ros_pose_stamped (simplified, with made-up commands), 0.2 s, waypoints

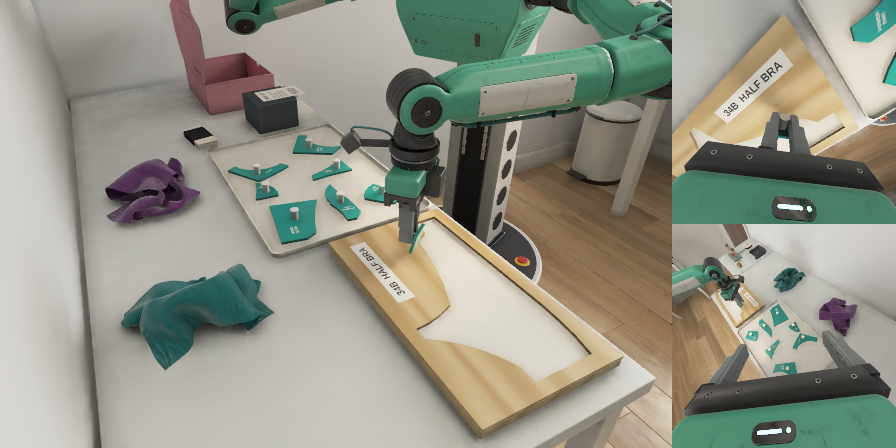R 501 -207 382, 60 49 -64, 59 -81 -7, 110. L 691 273 63, 0 -1 -100, -95 -30 0, 15. Base. Camera 1219 616 501, -60 -57 -56, -67 74 -3
right_pose: {position: {x: 0.5013, y: -0.2071, z: 0.3818}, orientation: {x: -0.865, y: -0.266, z: -0.394, w: 0.161}}
right_gripper: {position: 0.1100}
left_pose: {position: {x: 0.6911, y: 0.2725, z: 0.0631}, orientation: {x: 0.807, y: -0.591, z: 0.003, w: 0.004}}
left_gripper: {position: 0.0149}
base: {forward: 0.0000, left: 0.0000, turn_left: 0.000}

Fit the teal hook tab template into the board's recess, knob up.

right_pose: {position: {x: 0.5014, y: -0.2073, z: 0.3817}, orientation: {x: -0.865, y: -0.266, z: -0.393, w: 0.161}}
left_pose: {position: {x: 0.6935, y: 0.2738, z: 0.0639}, orientation: {x: 0.819, y: -0.568, z: 0.061, w: 0.047}}
left_gripper: {position: 0.0121}
base: {forward: 0.0001, left: 0.0000, turn_left: 0.000}
